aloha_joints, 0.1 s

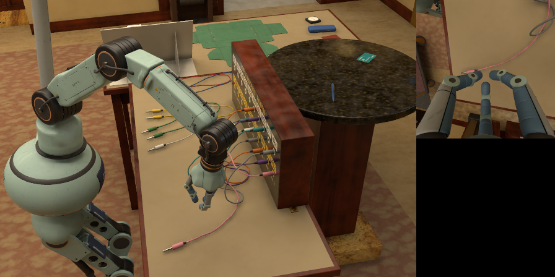R joints 46 42 70 4 77 -18, 368 -401 137, -20 16 -97, 85 -47 -25, 16, tips 0 -16 147, 14 8 147, -14 8 147. Torso joints 278. Base. Camera 242 -1416 1085, 12 80 -58, 98 -18 -4
[0.805, 0.737, 1.226, 0.070, 1.344, -0.323, 0.11, 0.000, -0.016, 0.147, 0.014, 0.008, 0.147, -0.014, 0.008, 0.147, 0.278, 0.000, 0.000, 0.000]

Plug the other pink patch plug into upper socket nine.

[0.752, 0.845, 1.102, -0.089, 1.454, -0.541, 0.11, 0.000, -0.016, 0.147, 0.015, 0.008, 0.147, -0.014, 0.008, 0.147, 0.278, 0.000, 0.000, 0.000]
